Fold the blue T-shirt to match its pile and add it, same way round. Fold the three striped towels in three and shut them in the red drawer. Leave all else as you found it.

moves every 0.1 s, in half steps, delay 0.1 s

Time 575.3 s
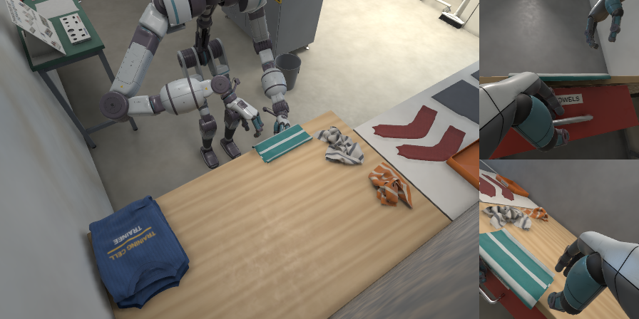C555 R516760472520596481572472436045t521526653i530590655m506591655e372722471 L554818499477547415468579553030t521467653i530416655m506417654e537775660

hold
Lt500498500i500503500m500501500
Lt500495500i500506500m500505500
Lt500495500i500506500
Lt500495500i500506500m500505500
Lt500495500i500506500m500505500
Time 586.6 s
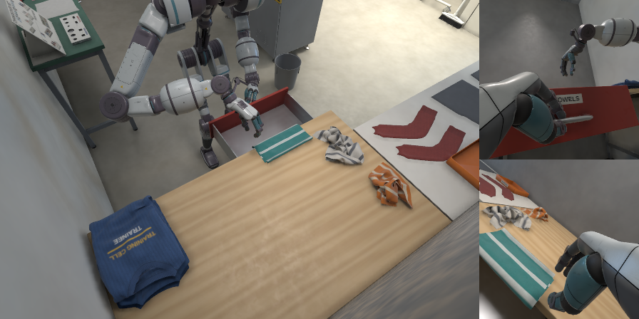C555 R516760472520596481572472436045t521526653i530590655m506591655e372722471 L513818565477547415468579552003t522453653i531428655m506432655e501744708

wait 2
Lt501487495i499511496m500503498
Lt499500500i500501500m500501500
Lt500501500i500499500m500499500
hold
Lt500500499i500500499m500499500
Lt500501500i500500499
Lt500505500i500496500m500495499
Lt500509500i499491500m500490499
Lt500511500i499489500m500486499
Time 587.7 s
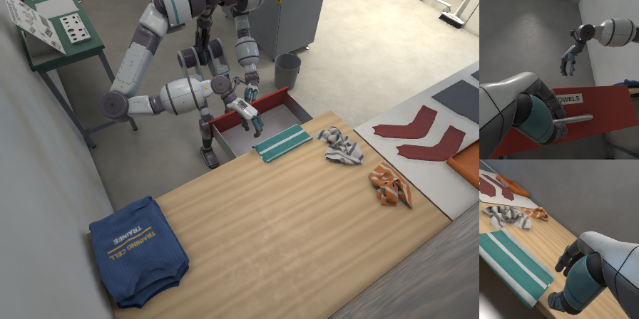C555 R516760472520596481572472436045t521526653i530590655m506591655e372722471 L513818566477547415468579553010t521456653i531425654m506428655e501744708

Li499494500m500491500
Li500499500m500496500
hold
Lm500501500
hold
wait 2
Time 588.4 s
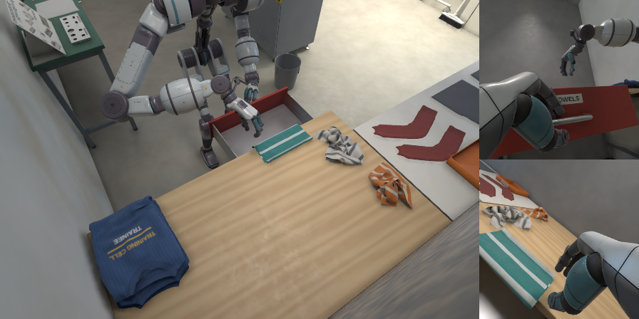C555 R516760472520596481572472436045t521526653i530590655m506591655e372722471 L513818566477547415468579553030t521467653i530416654m506417654e501744708

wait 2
L500498502
L501496506
L501494512
L502492518
L504490522
L504488524
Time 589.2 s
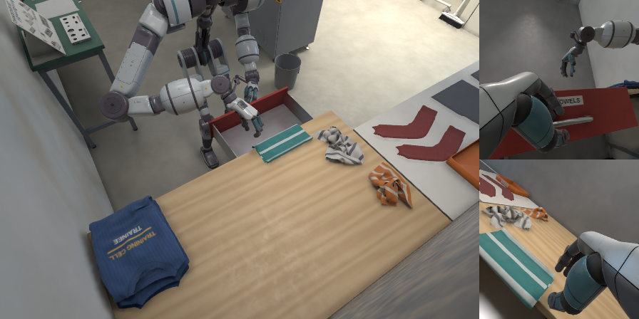C555 R516760472520596481572472436045t521526653i530590655m506591655e372722471 L513816569477548415468579553030t521467653i530416654m506417654e501742710

L504488526
L504490524
L504490518
L503494514
L501496510
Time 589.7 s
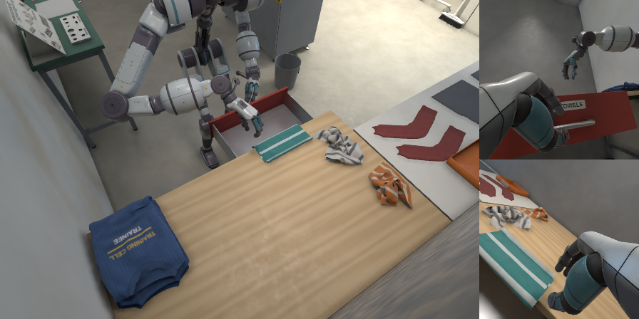C555 R516760472520596481572472436045t521526653i530590655m506591655e372722471 L514813574477548415468579553030t521467653i530416654m506417654e502737714

hold
hold
hold
R500500500500500498500t500497500i500503500m500503500 L504490504t500504500i500496500m500495500
Rt500494500i500506500m500506500 L511478507t500508500i500493500m500492500
R500502502498500496500m500505500 L515462511500500502500t500511500i500490500m500489500
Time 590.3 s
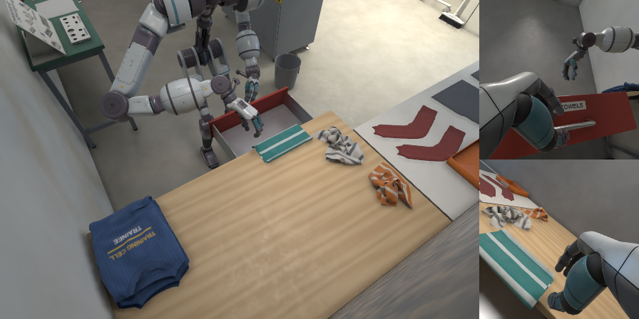C555 R516760472521596481572472436046t521525653i530591655m506591655e372723472 L514812575477547415468579553032t521468653i530416654m506416654e502735715

R500502504496502496500 L519452512502500502500t500509500i500491500m500491500e510464525
R499504506495502494500 L522442516502500502500t500506500e509456529
R499504506495502494500 L524436516
R499506506493504495500 L521432514502500502500
R501506508493504493500 L519430508502498502500
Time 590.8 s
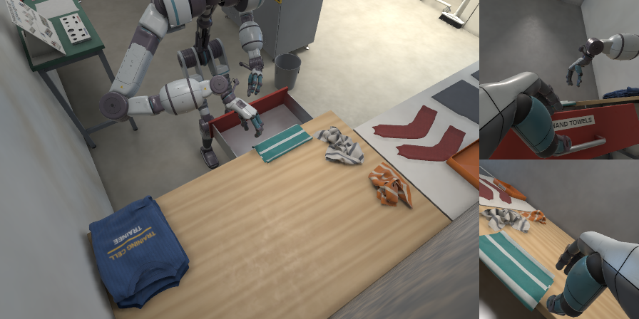C555 R516761473524595478570467436056t521520653i530596655m506596655e371725473 L520799579476549416467577554056t521480653i530404655m506404654e505725722

R501510510491504493500e495514513 L516432495504494498500
R501508510491504491500 L514434481505490493500
R501508510491504491500 L519440468505488493500
R499512510493504493500 L526448457505488493500
R501510510493502495500 L532456451505488493500
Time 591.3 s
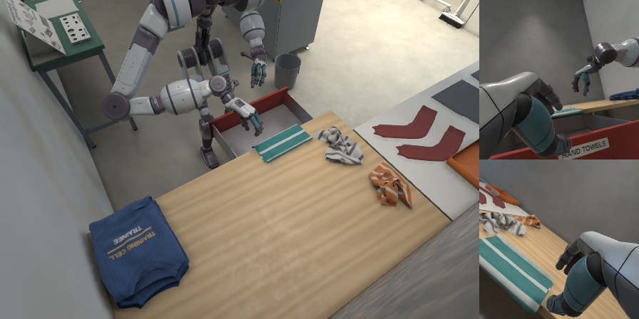C555 R516762475530591471565458436056t521520653i530596655m506596655e370729477 L525782576482553417466575556056t521480653i530404655m506404654e504715727

R501512510493502495500 L535464449505488493500
R501512510493504493500 L537472444505488491500
R501514512493504493500 L537478442507488491500
R501514512491504493500 L535484439507486489500
R499516514489504493500 L532490437507484487500
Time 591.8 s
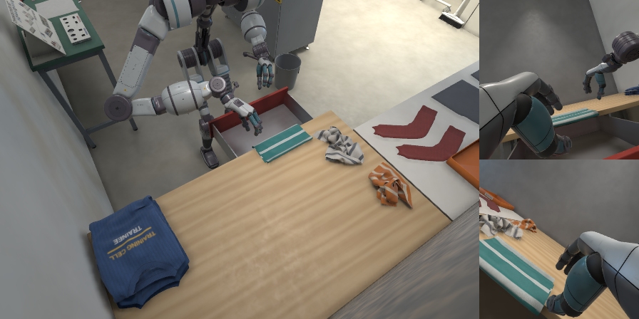C555 R516765477535587464560450437056t521520653i530596655m506596655e369734482 L534773562493559420465574558056t521480653i530404655m506404654e504724722

R499516516491504491500 L530494435505484487500
R499516516491504491500 L530494433505484489500
R499518516491504493500 L530496433507486489500
R500518518491504493500 L528498433507486489500
R500518518489504491500e500522520 L528498433507486487500
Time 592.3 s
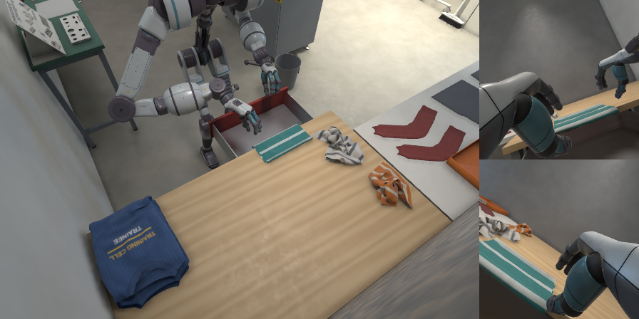C555 R516769481539581456554441440056t521520653i530596655m506596655e369741488 L543772545510564424465574557056t521480653i530404655m506404654e499742709

R498520520489504491500 L530500433507488487500
R498520522491504493500 L530504433507490487500
R498520524491504493500 L530510435505494489500
R498522524489504491500 L530516437505496489500e526552435
R498524522489506491500 L533522439507496487500e526548435
